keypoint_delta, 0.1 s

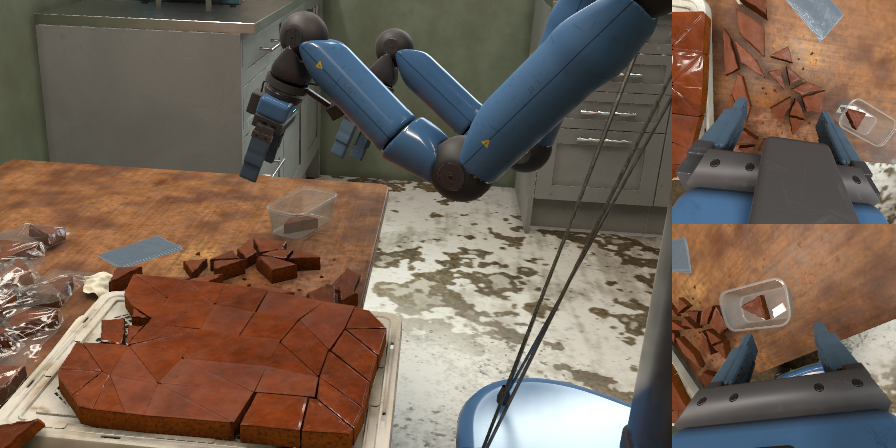R 37 464 1590, -38 92 -12, 46 30 84, 75. L -118 401 1295, -33 94 7, 19 -1 98, 94. Camera 609, 1 36 93, 100 -3 0

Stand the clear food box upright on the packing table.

R501497500502500499502501499 L500500500
